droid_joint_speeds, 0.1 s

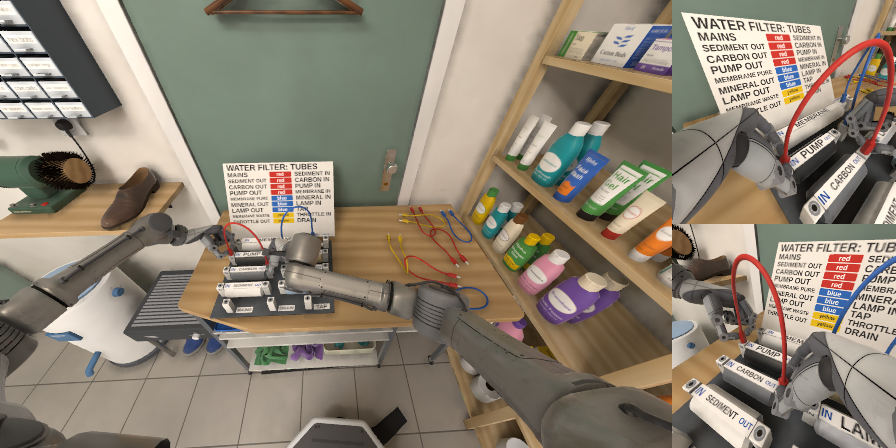R joints 48 5 -68 86 21 -54 84, 567 258 926, -18 51 -84, 96 28 -3, 1, tips 18 39 122, 19 66 123, 7 48 68, -11 46 60. L joints 21 62 -25 88 101 -50 0, 616 404 928, -16 -56 -82, -97 24 2, 3, tips 17 -37 121, 20 -63 124, 7 -49 68, -11 -46 60. Torso joints 830. Base. Head 3 43. Camera 138 8 1534, 73 4 -69, 6 -100 0

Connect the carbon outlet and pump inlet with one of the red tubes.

[-0.01, 0.01, 0.00, 0.02, -0.01, 0.00, 0.00, 0.98, 0.000, 0.000, 0.000, -0.001, 0.018, 0.001, 0.000, 0.000, 0.000, 0.000, 0.000, 0.000, 0.00, 0.01, 0.00, 0.03, -0.01, 0.01, 0.03, 0.96, -0.001, 0.015, 0.002, -0.001, -0.013, 0.002, 0.000, 0.000, 0.000, 0.000, 0.000, 0.000, 0.002, 0.000, 0.000, 0.00, 0.00, 0.00]
